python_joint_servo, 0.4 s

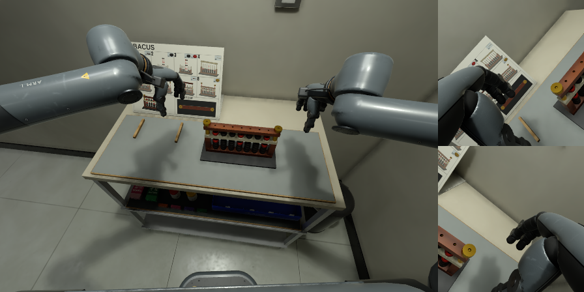R joints 55 96 -62 137 53 -63 77, 527 -262 249, 1 0 -100, 99 -15 1, 69, tips 16 4 124, 27 89 125, 6 90 125, -13 40 66. L joints 64 73 -61 123 63 -60 45, 578 126 268, 2 0 -100, -90 44 -2, 69, tips 17 -4 124, 27 -89 125, 6 -90 124, -13 -40 66. Torso joints 687. Camera 125 -2 635, 62 -2 -79, -3 -100 0
right.servo_j([0.964, 1.676, -1.087, 2.389, 0.921, -1.101, 1.351])
right.gripper.move(0.069)
right.move_thumb(0.016, 0.004, 0.124)
right.move_index(0.027, 0.089, 0.125)
right.move_middle(0.006, 0.090, 0.125)
right.move_ring(-0.013, 0.040, 0.066)
left.servo_j([1.117, 1.275, -1.062, 2.152, 1.105, -1.042, 0.789])
left.gripper.move(0.069)
left.move_thumb(0.017, -0.004, 0.124)
left.move_index(0.027, -0.089, 0.125)
left.move_middle(0.006, -0.090, 0.124)
left.move_ring(-0.013, -0.040, 0.066)
torso.move(0.687)

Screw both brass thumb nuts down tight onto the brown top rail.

right.servo_j([0.943, 1.954, -1.060, 2.412, 1.200, -0.769, 0.928])
right.gripper.move(0.070)
right.move_index(0.028, 0.089, 0.125)
right.move_middle(0.006, 0.091, 0.125)
left.servo_j([1.111, 1.324, -1.037, 2.160, 1.165, -1.036, 0.751])
left.move_thumb(0.017, -0.004, 0.123)
left.move_index(0.027, -0.090, 0.125)
